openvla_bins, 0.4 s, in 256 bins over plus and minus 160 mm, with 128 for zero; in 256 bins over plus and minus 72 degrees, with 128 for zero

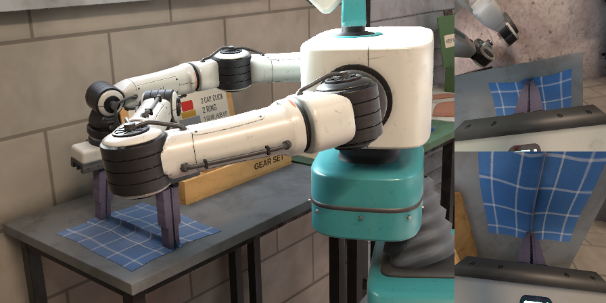R -268 131 1337, -9 91 40, -71 22 -67, 2. L -107 168 1177, 5 96 28, -72 23 -66, 2. Base. Camera 486, -5 -96 -27

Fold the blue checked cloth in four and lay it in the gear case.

123 89 114 126 128 130 1 124 89 115 126 127 130 3 128 128 128
